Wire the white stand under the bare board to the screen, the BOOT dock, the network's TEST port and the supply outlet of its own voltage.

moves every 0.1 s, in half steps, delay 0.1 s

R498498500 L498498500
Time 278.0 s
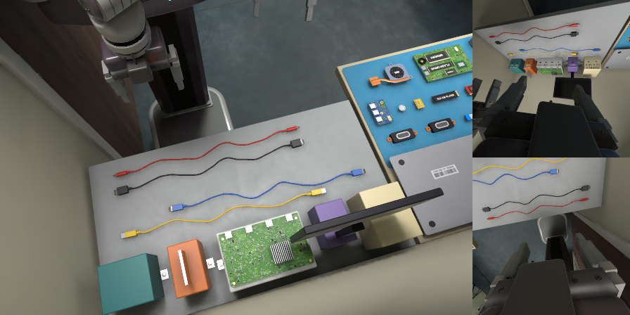C570 R462629334500600500404500474094e430519365 L526622371493573432599500490094e507515415

B501505500
B505517500
B510532500
B513543501
B514547501
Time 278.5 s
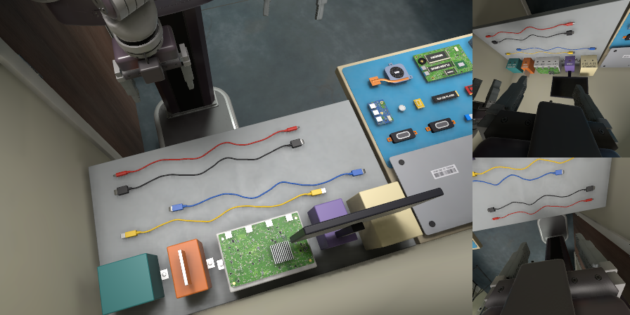C570 R470628334501600500404501474094e437518365 L534621371493573432599500490094e514515415

B513543501
B510532500
B505516500
hold
hold
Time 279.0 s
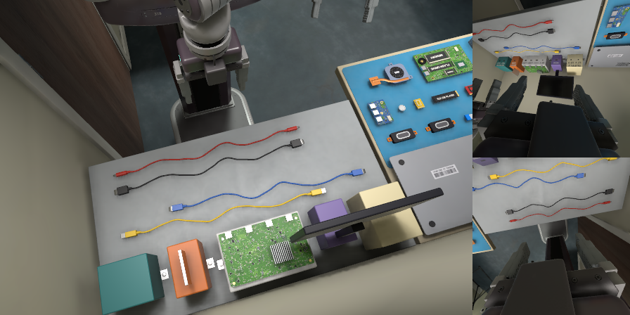C570 R492629333499600500404499473094e457518365 L556623370492573432599501490094e534515414

hold
hold
hold
R506500501
hold
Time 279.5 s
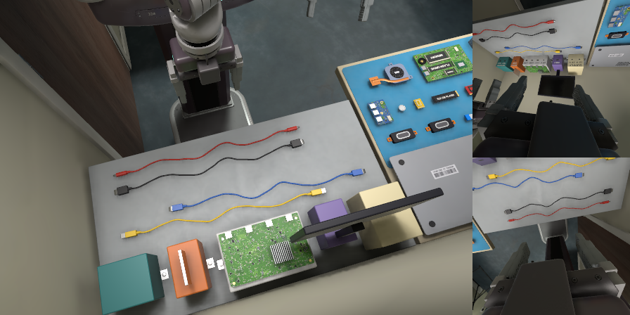C570 R490629333500600500404500473094e457519365 L554622370493573432600501490094e534515414

hold
hold
R498504498500504498497 L500504498504502497497
R501510494501506494494 L505512495507504495494
R502518487500512488500 L506522491511508492500
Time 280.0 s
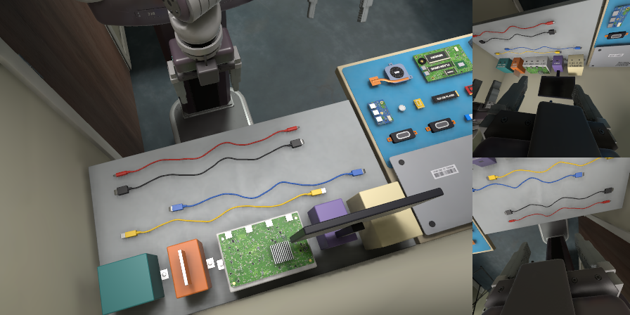C570 R489629333501600500403501475088e457519364 L554623370493574433599499489088e534515414

R500524482499518484493 L508530486516512489493
R497530476499524482500 L509538482521516484500
R494534471496528480497 L510544478523518481497
R489538465492530481500 L510546476525520481500
R485538462491532483494 L507546474524520479494
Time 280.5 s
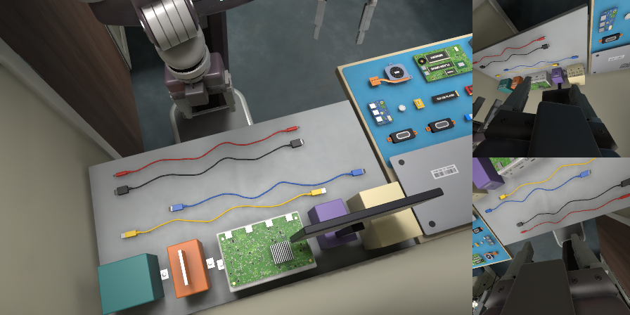C570 R489638327517598496402517495078e457522358 L557634364495586449596490474078e538518408

R480536461489532486500 L505544473524520479500
R474536460488534488497 L503544471524520479497
R470536461488534492500 L499542472522520479500
R464536462487534496494 L495542473522520479494
R460536463485536499500 L492540471522520479500
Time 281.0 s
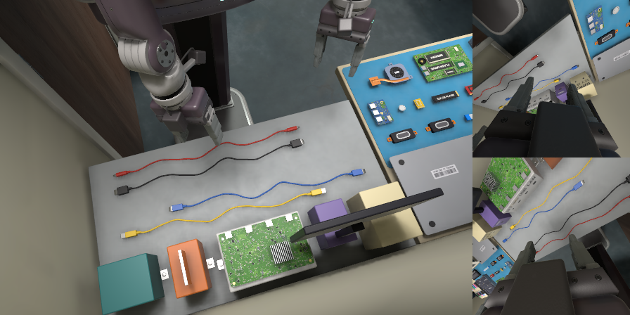C570 R483648315523595480407528524063e453531354 L558647356504595470586482453063e539525394

R456536464486536501496 L490540469521520480496
R453534466489534504500 L488538472521520482500
R449534469489534506494 L484536472521520482494
R446536472487534509500 L483536473521520482500
R442534477488534512497 L481534475521520482497
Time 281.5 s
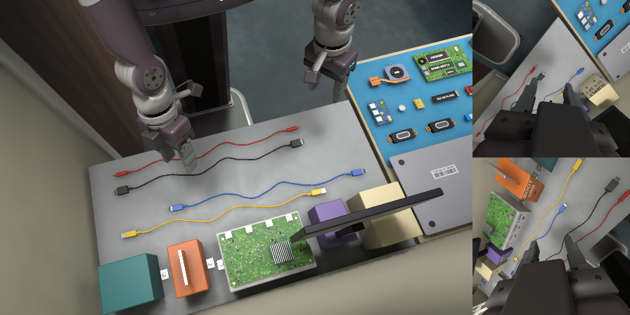C570 R470659305511593464418529550053e449543355 L554658348518598489572480433053e536535377

R439532481491534514500 L479532478519520482500e468540441
R438532484493534516494 L475532478519518482494e459540447
R437530488493532518500 L474532481519518482500e458542449
R435530492493532518496 L474530483519518482496e454542450
R436530498496532519500 L473530485519518482500e455546456
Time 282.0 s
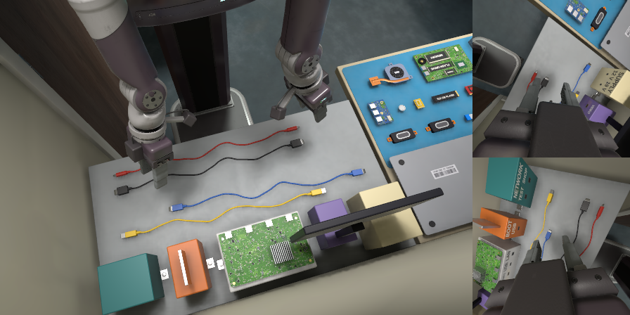C570 R453668300485590458434522571040e450552349 L548668341533594504555484418040e527545360

R437528502498532521497 L471528487519518482497e452546464
R438526506500530522500 L470526492519518482500
R437526510502530522497 L470526492517518482497
R440524516504530522500 L470524494517516482500
R442522517504528522497 L471522496517516484497
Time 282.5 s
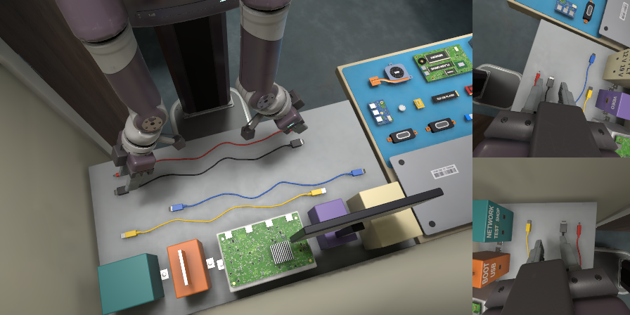C570 R435677302457584467454511588034e452561340 L540676338550585513538492408034e513558351

R450516518504524522500 L475520499516514487500
R461512518505520517500 L480518500512512488500
R472508514504516511500 L486512501508508490500
R483506509502510508500 L490506502505504495500
R493502505501504504500
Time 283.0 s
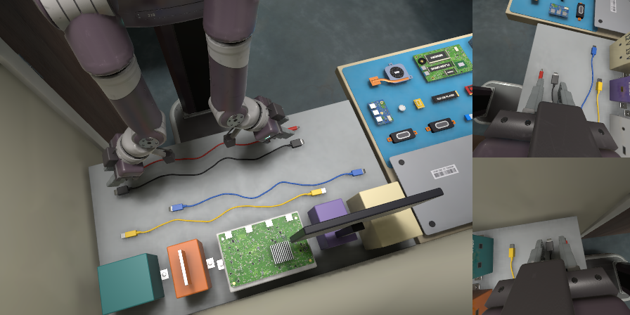C570 R424681305440578481471501596031e453569334 L534681337561577518528500404031e503569347

L500500502500502500500
hold
L500498502
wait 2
L501498504
R501496504
hold
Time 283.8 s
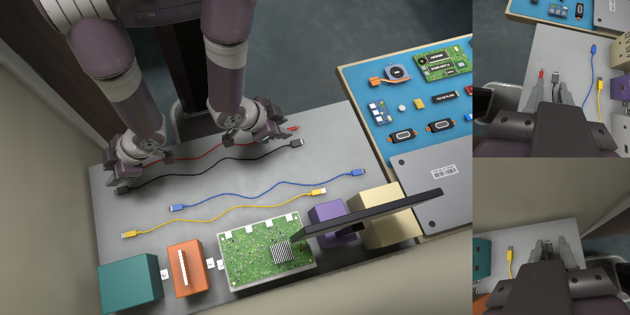C570 R423681306439577482472500596031e453570333 L534681337562577517527500404031e502570347

hold
hold
R506508497 L508508498
R511518494 L515520495
R517534491500502502500 L527538491500498500500
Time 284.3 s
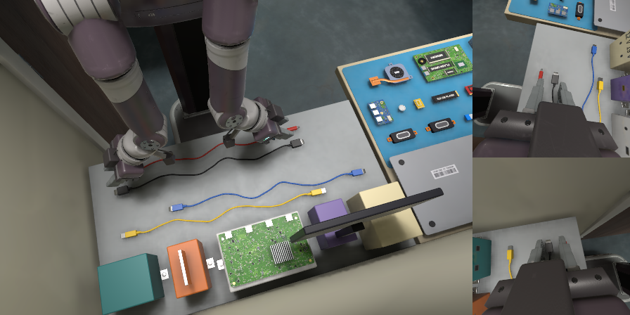C570 R424682305439577482472500596031e453571333 L535682337562577518527500404031e502571347

R518546486 L535554491
R510552488 L533558494
R500550492 L526554499
R493542497 L515544503
R492532500 L507532505
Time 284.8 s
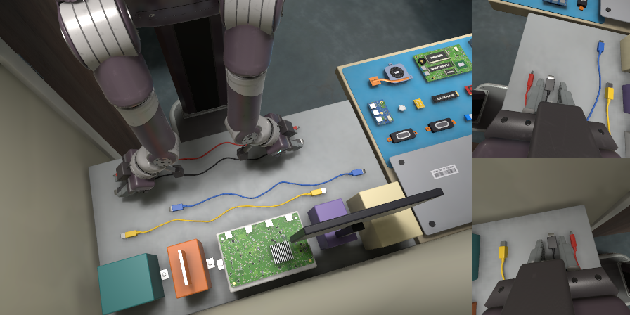C570 R426695302437576483473499596031e456584330 L543696335562576519528501404031e508584343

R496520501 L503520504
R500510502 L502510502
hold
R500498502 L500500502
R498498502500500500469 L500500502500500500469
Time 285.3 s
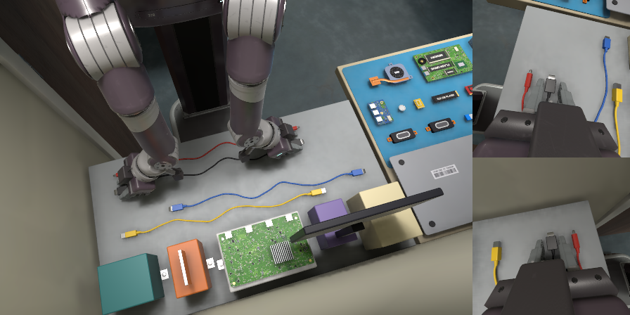C570 R426699302438576483473500596031e455589329 L544700335562577518528500404031e509589343

hold
R500498502 L500498502
hold
R500496502 L500496502
R500490502 L500490502
R502480502500498500500 L500480502
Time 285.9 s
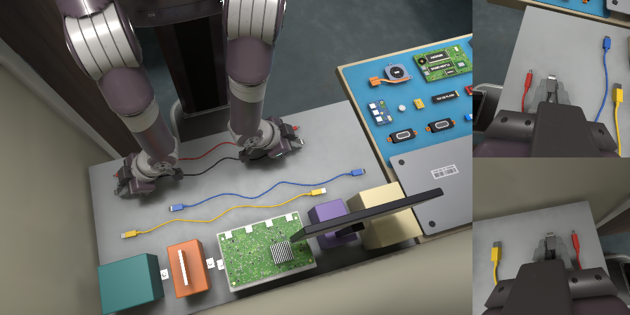C570 R426699302438576483473500596020e455589329 L544700335562576518528500404020e509589343

R511466502500492500500 L502468502500508500500
R519456502500486500500 L506458499500516500500
R533454500498476500500 L509454494500524500500
R546458497500468500500 L512456489500530500500
R558466497500466500500e527470533 L515464485500536498500
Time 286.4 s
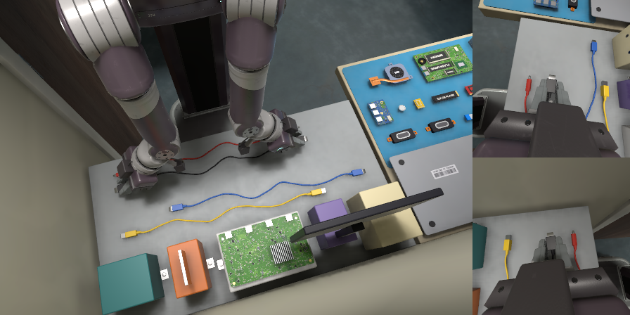C570 R430691302440577476462500593020e457580332 L545692334563577511517500401020e509580345

R564472496500464500500 L517472480500538498500
R568478493500464500500 L516478479500536500500
R568482493500464500500 L517482480500536500500
R570486493500464500500 L516486479498536500500
R570488493500464498500 L516488477498536500500
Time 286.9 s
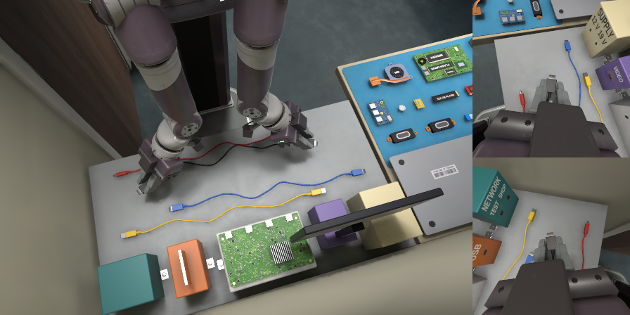C570 R447684300452576457433500575020e465573340 L549685329563577489483500402020e512572348

R570490493500464498500 L516490477500538500500
R570492493500462500500 L516490477500538500500
R571494490500462500500 L513492475500536500500
R573494490500464498500 L513496475500536500500
R571496490500464498500 L513498475498538500500
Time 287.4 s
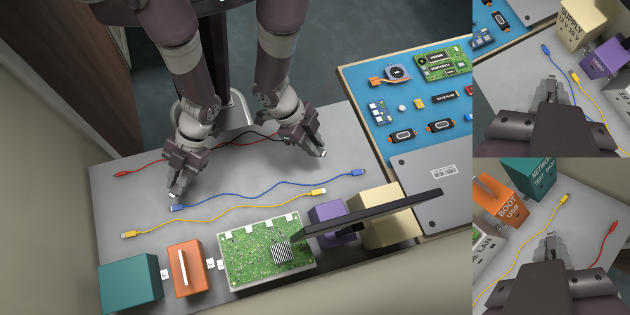C570 R467681298469576443412499547020e471572346 L554682322556577468450500414020e520569351

R569498491500464500500 L513498473498538500500
R571500490500464500500 L513498473500536500500
R571502490502464500500 L513498473500536500500
R573502488502462498500 L513500473498538500500
R569504489500462498500 L513502473498538500500
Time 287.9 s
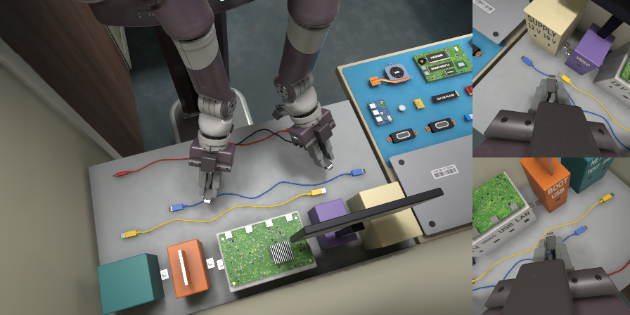C570 R487681295490577436401499515020e476573348 L558682314541577451423500436020e531569354

R567504489500464498500 L511504471500536500500
R561504488500468498500 L509504474500532500500
R543504492500476500500 L507504482500524500500
R527502495500484500500 L504502489500516500500
R512500498500492498500 L501498496500508500500
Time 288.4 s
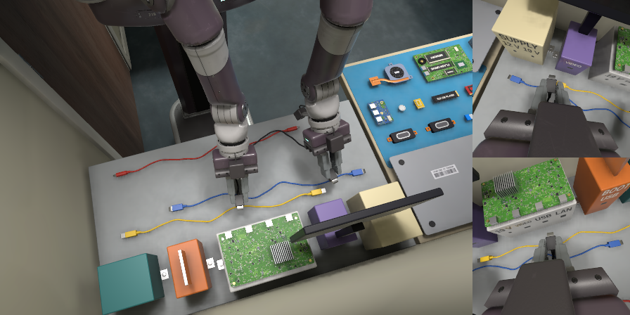C570 R504683291509577436401499485020e477576348 L562684307524577441407500462020e541571355

hold
hold
hold
hold
hold
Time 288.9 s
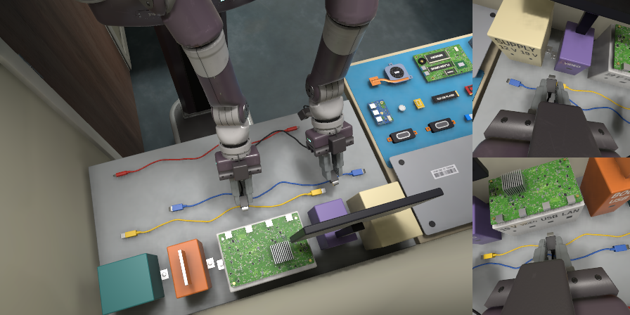C570 R506683291512576437402500481020e477577348 L562684307522577440406500466020e543572356

L496498501
R496498501
L496498501
hold
hold
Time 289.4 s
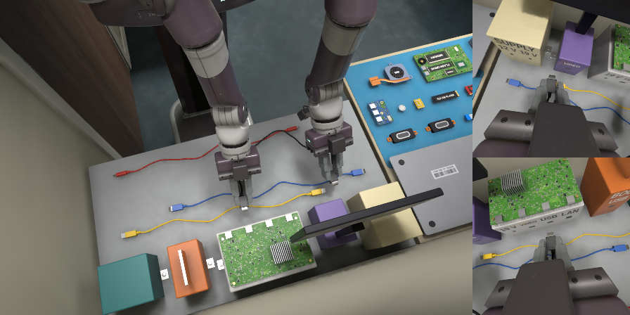C570 R506683291512576437402500481020e477577348 L562684307522577440406500466020e542572356

hold
R509502502500496500500 L491502496498502500500
R521506502500494500500 L482506489498506500500
R535512499500492500500 L472512481500510500500
R544518496502488500500 L468518474500510500500
R539520490 L474520472500506500500
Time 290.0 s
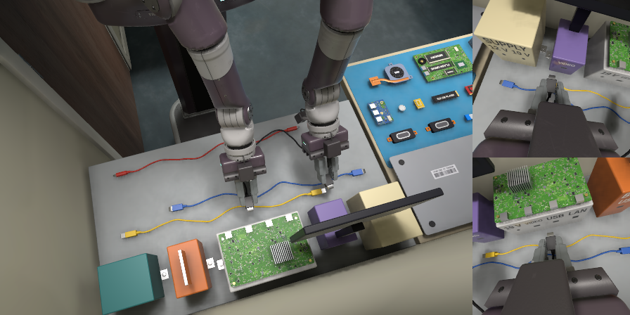C570 R511685291514576437403499477020e479579348 L558686304520576439405500469020e541574354

R526516487500496500500 L485518474500504500500
R515510485 L492510479
R508504486 L499502482
R505500485 L501500485
R503498483 L503498483
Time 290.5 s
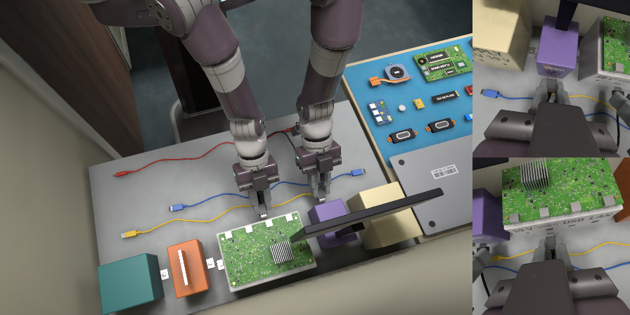C570 R518689287517577438404499473020e482585346 L555690297517577438404500473020e538579351

R504498479 L506496476
R505496473 L507496472
R508498466 L508496466
R510498459 L510498459
L508496466
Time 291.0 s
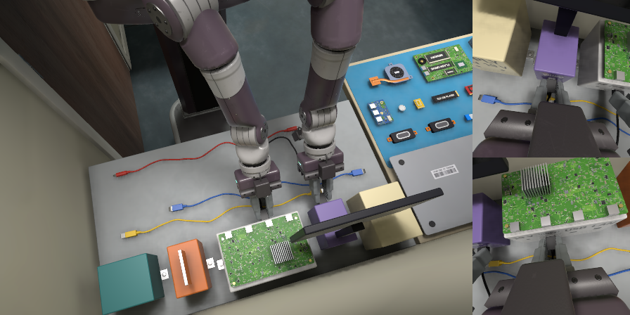C570 R519689283516578440404499473020e482587342 L556691293517578440404500473020e539580350

hold
R506496478 L506496478
R502496491 L502496489
R500496498 L500496498
R497496505 L498496502
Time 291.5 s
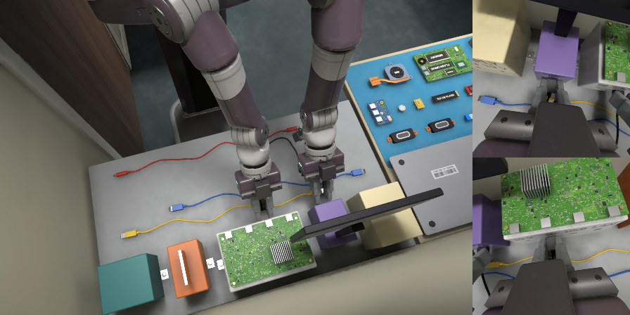C570 R519689283516578440404499473020e482586343 L556691293517578440404500473020e539580350

L496496503
hold
L496496503498500498500
hold
hold
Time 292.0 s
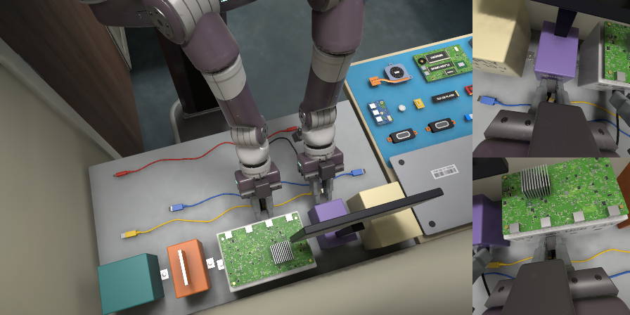C570 R519690283517577439404499473020e482586343 L556691293518577438404500473020e538580350

R497496505498500500511 L498496502500500500511
hold
hold
R498498500 L498498500
hold
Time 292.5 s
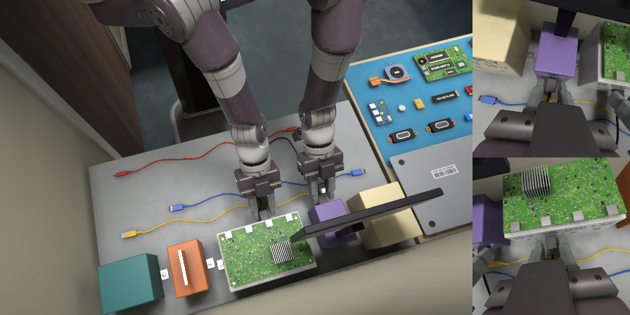C570 R519689284517577438404499473031e482586344 L556690294518577438404500473031e538580351

hold
L498496500
R497490507e493498505 L497488507
R494482511 L496482513500498500500
R485472517500506500500 L498474521500494500500
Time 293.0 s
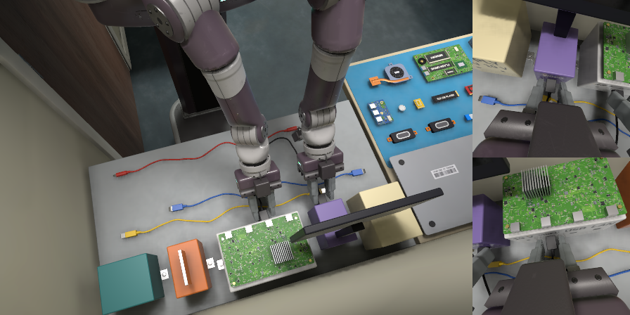C570 R518689284516577438404499473031e482586345 L556690294518577438404500473031e538579351

R473470519500514500495 L503472526500488500495
R460474514500524500500 L513476526500480500500
R447482508500532500500 L519484527500472500500
R440486504500536500500 L525488524500468498500
R433488503500538500500 L529490523500466498500
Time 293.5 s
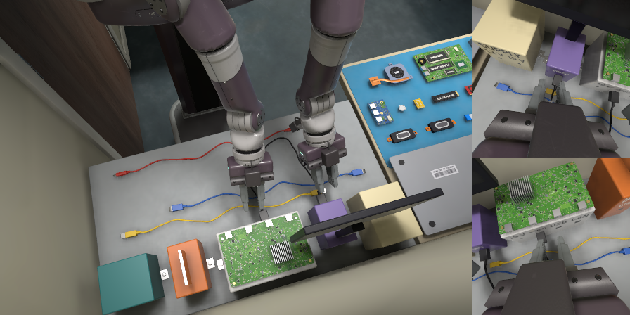C570 R510682287507577436401499489026e481578347 L558684300526577441409500459026e537573353

R433490503500540500500 L529490523500466500500
R436492504500540500500 L527490523500466500500
R442492505498540500500 L525492522500466498500
R446492504498540502500 L524494520500464498500
R448494504500538502500 L522496518502466500500
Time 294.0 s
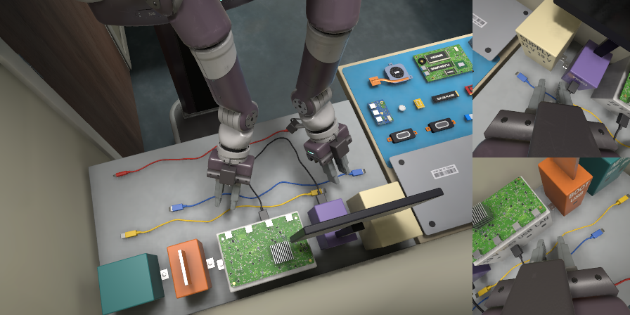C570 R494680288484577438403500524026e480574345 L566682306544576452426500432026e535571352

R450494506500538500500 L520496519502466500500
R452494505500538500500 L520496519500466500500
R454496507500538500500 L520496517500466500500
R454498507500538500500 L519496515500466500500
R458500506500538502500 L519498513500466498500
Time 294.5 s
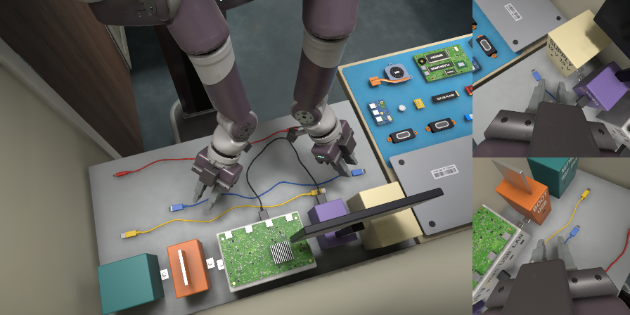C570 R481679289463577448418500557026e480574342 L572681310556577469452500412026e534570349

R462500503498538500500 L517500513500466498500
R464502505498538500500 L514500511500466500500
R467506506500536500500 L514502509500466500500
R473508507500536500500 L512506508500466500500
R477510507500538500500 L509510504500466500500
